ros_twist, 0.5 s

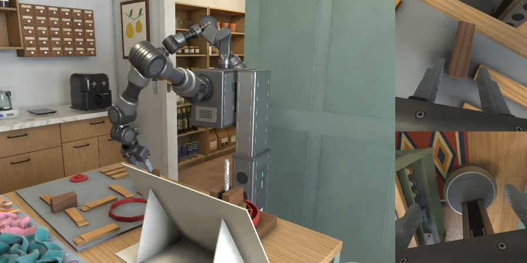R 454 -13 354, 0 0 -100, 0 -100 0, 110. L 143 485 96, 3 -57 -82, -100 -5 0, 44. Base. Camera -797 1483 563, 54 -81 -22, -83 -56 0

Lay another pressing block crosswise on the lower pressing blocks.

right_twist: {linear: {x: 0.000, y: 0.000, z: 0.000}, angular: {x: 0.00, y: 0.00, z: 0.00}}
right_gripper: {position: 0.110}
left_twist: {linear: {x: 0.000, y: -0.021, z: -0.054}, angular: {x: 0.00, y: 0.00, z: 0.00}}
left_gripper: {position: 0.044}
cmd_vel: {linear: {x: 0.000, y: 0.000}, angular: {z: 0.000}}
